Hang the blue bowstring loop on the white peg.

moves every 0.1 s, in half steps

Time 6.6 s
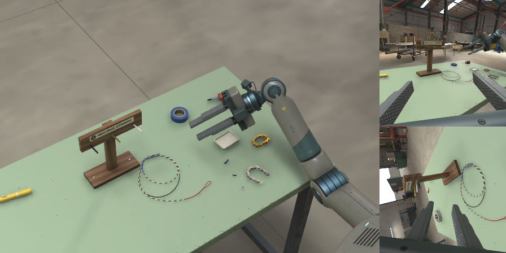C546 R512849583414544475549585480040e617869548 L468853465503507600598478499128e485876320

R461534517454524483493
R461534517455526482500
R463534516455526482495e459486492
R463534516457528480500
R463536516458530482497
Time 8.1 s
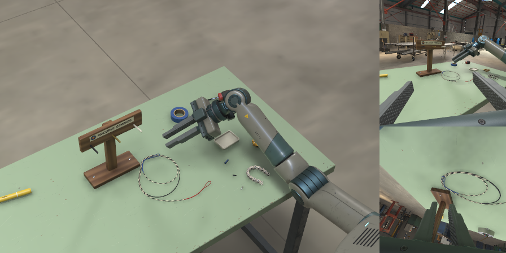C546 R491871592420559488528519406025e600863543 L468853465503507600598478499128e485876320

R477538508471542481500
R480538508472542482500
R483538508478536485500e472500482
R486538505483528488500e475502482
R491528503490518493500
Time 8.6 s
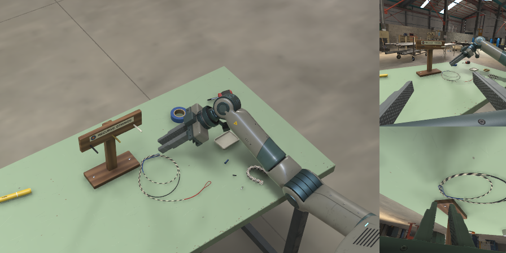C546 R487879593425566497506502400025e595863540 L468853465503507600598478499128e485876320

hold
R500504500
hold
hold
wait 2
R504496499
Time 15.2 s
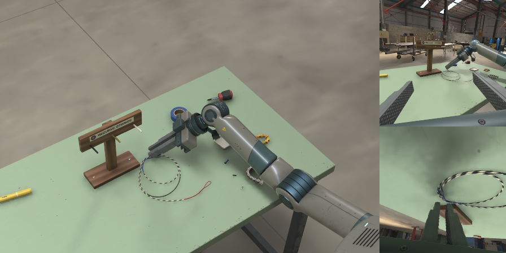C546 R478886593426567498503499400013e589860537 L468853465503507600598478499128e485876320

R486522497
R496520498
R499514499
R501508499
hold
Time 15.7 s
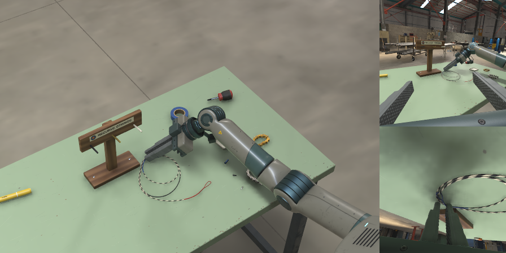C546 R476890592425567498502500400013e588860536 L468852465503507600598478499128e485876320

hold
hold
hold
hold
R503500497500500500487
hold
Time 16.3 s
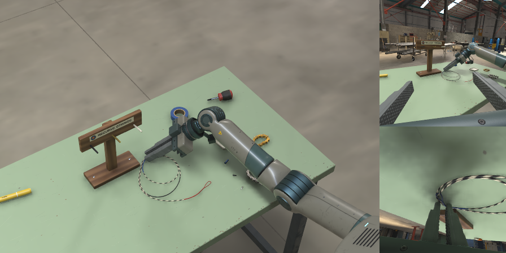C546 R476890592425567498502500400002e588860536 L468853465503507600598478499128e485876320

hold
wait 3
R504498499
R504492499
R506482497
R510468493e497498500
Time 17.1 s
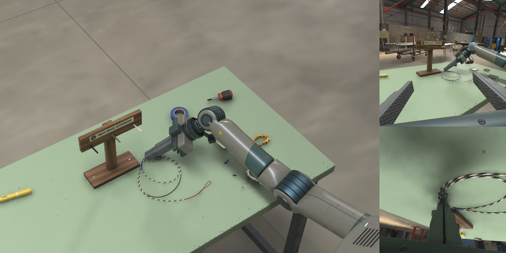C546 R476889592426567498502500400001e588860536 L468853465503507600598478499128e485876320

R513458491
R517456486
R519462488
R516472491
hold
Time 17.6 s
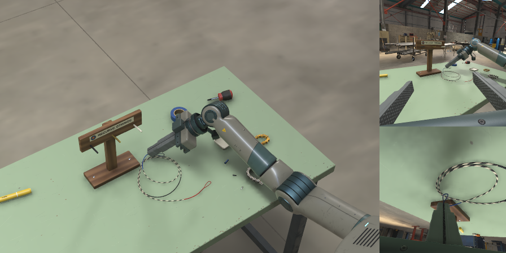C546 R479883590426567498502500400001e589862536 L468852465503507600598478499128e485876320

hold
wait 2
R504486496504496499500
R504476493510492496500
R502466487520484489500
R502462484530478485500
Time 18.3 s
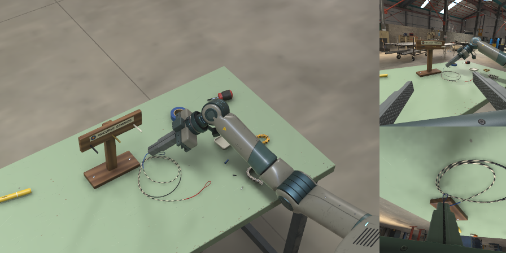C546 R479880589427568498506504400001e589861537 L468852465503507600598478499128e485876320

R501462480537474481500
R502464476540472479500
R501464475542472480500
R502466473542470480500
R504468472542470480500
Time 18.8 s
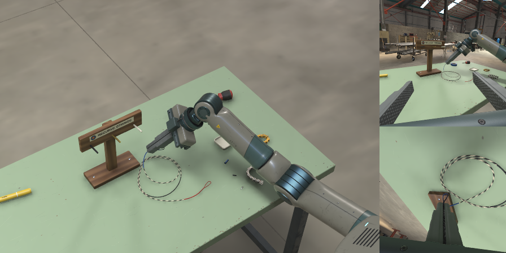C546 R479874585436577505525527407001e587855538 L468853465503507600598478499128e485876320

R502468470540470479500
R502468470540470479500
R502470470540470479500
R504470469542470480500
R504472469542470480500
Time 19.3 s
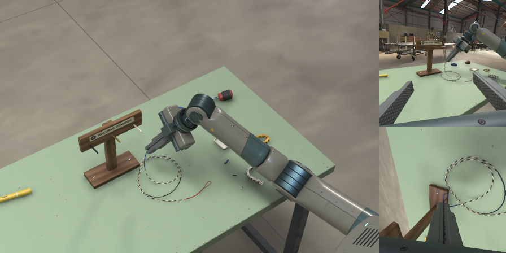C546 R479868580445582515547545424001e585850538 L468853465503507600598478499128e485876320

R504474469542470480500
R504474469540470479500
R504476472540472479500e489486494
R504476472539472480500e489488494
R504478472540470481500e496486501
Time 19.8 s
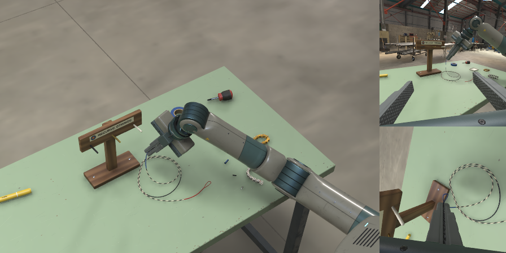C546 R479864574452583528566555449001e584847538 L468853465503507600598478499128e485876320

R502476473542470480500e504472510
R504478475542470480500e507468513
R504478477540472479500
R504482477540470479500
R503480480540470479500
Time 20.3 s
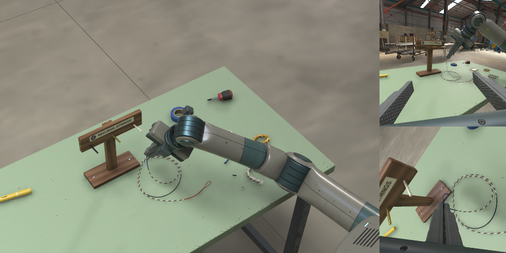C546 R479860570456580541581555479001e585843540 L468852465503507600598479499128e485876320

R503482483542470480500
R503482486542470480500e507474510
R503482489542470480500e511464514
R503482492542470480500e512460516
R502484493540472479500
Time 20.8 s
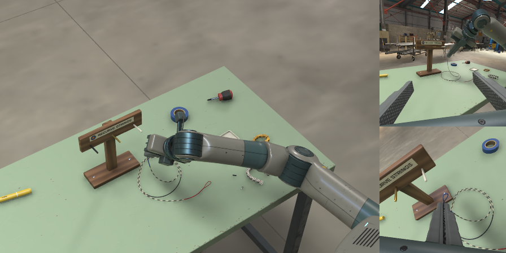C546 R479857567457572554589545510001e587838542 L468853465503507600598478499128e485876320

R502486496540472479500
R500486500540470479500
R501486504539470480500
R501488507540470481500
R498488510540470481500
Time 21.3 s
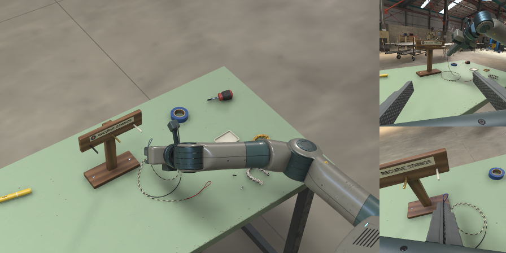C546 R478855567455562564589527537001e589833544 L468853465503507600598478499128e485876320

R498488513542470480500
R497488517542472480500
R498490518536476483500
R495492518529480487500
hold
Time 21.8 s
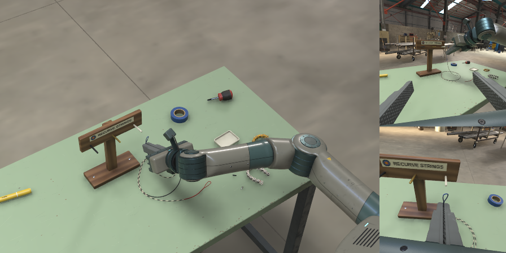C546 R477853570450551570583504556001e592831546 L468852465503507600598478499128e485876320

R500496508
hold
hold
hold
R498496507
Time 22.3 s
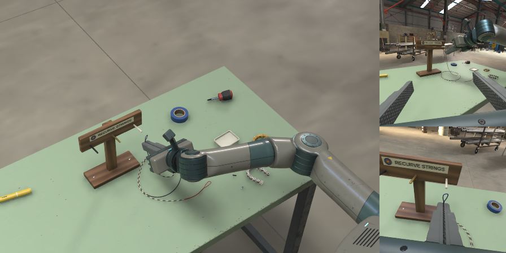C546 R477853571449549570581501558001e593830547 L468853465503507600598478499128e485876320

R494496514
R489498521
R488500522
R489500521
R490500518
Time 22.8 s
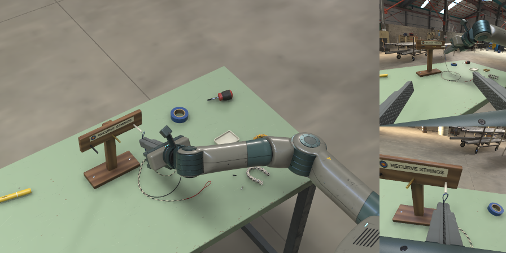C546 R475853575449549570581501558001e592830546 L468853465503507600598478499128e485876320

R491500517
R491500517
R491502517
R490502518
R488502519
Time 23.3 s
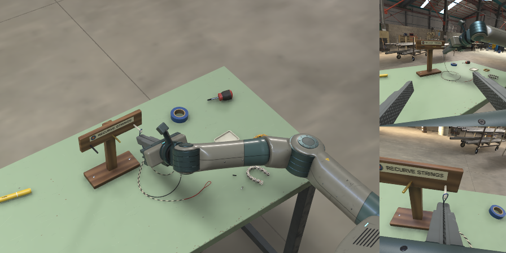C546 R472854579449549570581501558001e590830545 L468853465503507600598478499128e485876320

R487504521
R487504521
R490506518
R494504514
hold
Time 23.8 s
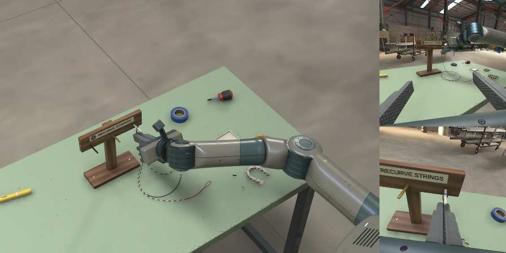C546 R469855582449550570581501558001e588831544 L468853465503507600598478499128e485876320

hold
hold
hold
R501496499500500500533
hold
hold
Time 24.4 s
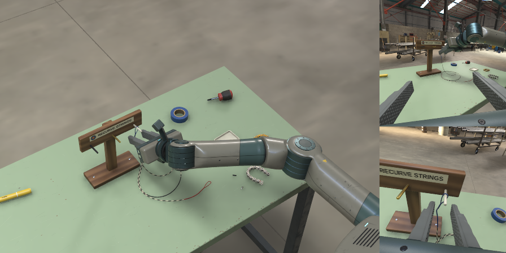C546 R469855582449549570581501558034e588831544 L468853465503507600598478499128e485876320

hold
R509498492
R519498479
R535494456500500500535
R555488430
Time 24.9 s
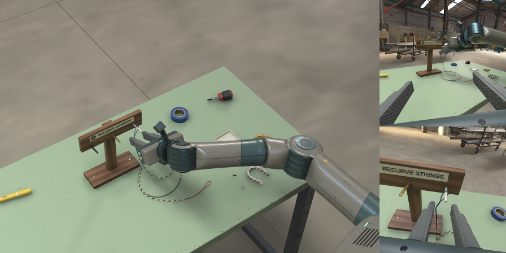C546 R471855580449549570581501558039e589831544 L468853465503507600598478499128e485876320

R569478410500500500540
R578466399500500500540e535486522
R574458403500500500540
R565454417501500499519
R549460438
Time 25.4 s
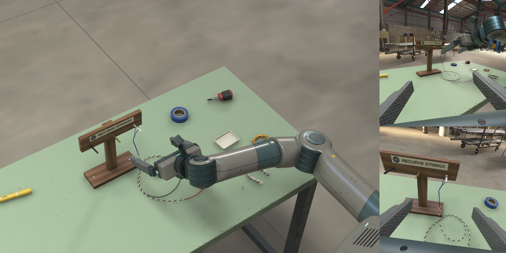C546 R483849563448549570581501559128e596829549 L468852465503507600598478499128e485876320

R531474463
hold
hold
hold
hold
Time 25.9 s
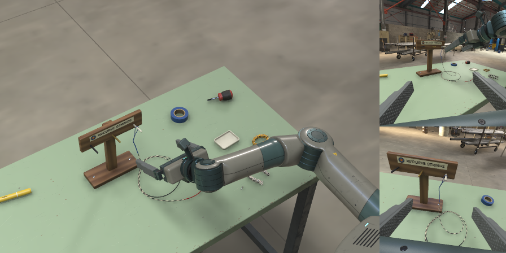C546 R487846558449549570581500559128e596827549 L468853465503507600598478499128e485876320

hold
hold
hold
hold
hold
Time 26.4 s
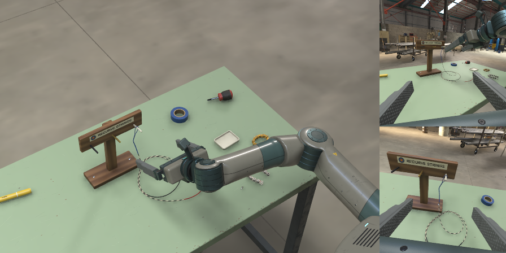C546 R487846558449549570581500559128e596827549 L468853465503507600598478499128e485876320

hold
hold
hold
hold
hold
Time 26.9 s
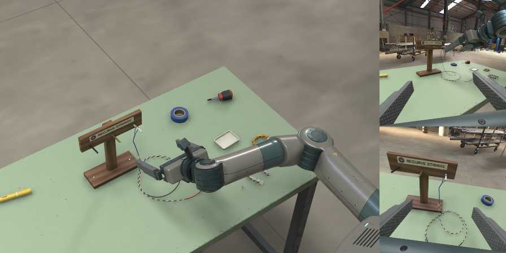C546 R487846558449549570581500559128e596827549 L468853465503507600598478499128e485876320

done
